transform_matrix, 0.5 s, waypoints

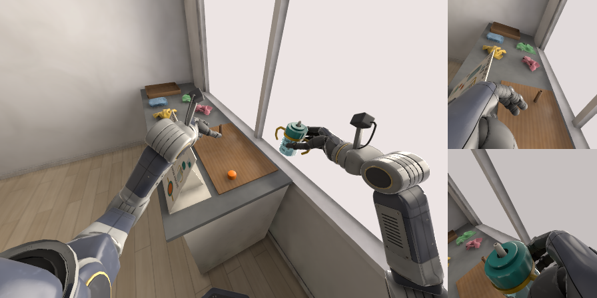R 541 -144 333, 40 79 -47, 91 -42 6, 52, tips 15 14 124, 21 82 126, 5 81 125, -12 79 122, -27 76 109. L 544 132 337, 62 -53 -57, -65 -76 0, 62, tips 15 -8 125, 24 -85 126, 6 -85 125, -10 -40 66, -22 -39 60. Base. Head 10 40. Camera 117 14 624, 75 13 -65, 17 -99 0
right matrix: 0.148 0.906 0.397 0.541 0.449 -0.419 0.789 -0.144 0.881 0.062 -0.469 0.333; gripper: 0.052; thumb: 0.015 0.014 0.124; index: 0.021 0.082 0.126; middle: 0.005 0.081 0.125; ring: -0.012 0.079 0.122; little: -0.027 0.076 0.109
left matrix: 0.438 -0.647 0.624 0.544 -0.370 -0.763 -0.530 0.132 0.819 0.001 -0.574 0.337; gripper: 0.062; thumb: 0.015 -0.008 0.125; index: 0.024 -0.085 0.126; middle: 0.006 -0.085 0.125; ring: -0.010 -0.040 0.066; little: -0.022 -0.039 0.060
base: 0.000 0.000 0.000
head: 0.167 0.701

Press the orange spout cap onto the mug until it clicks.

right matrix: 0.113 0.914 0.389 0.554 0.515 -0.389 0.764 -0.126 0.850 0.114 -0.515 0.230; gripper: 0.037; thumb: 0.018 0.057 0.110; index: 0.020 0.057 0.121; middle: 0.005 0.067 0.122; ring: -0.012 0.075 0.121
left matrix: 0.529 -0.584 0.615 0.570 -0.380 -0.812 -0.444 0.048 0.759 0.001 -0.651 0.262; gripper: 0.061; little: -0.021 -0.039 0.060
head: 0.164 0.701
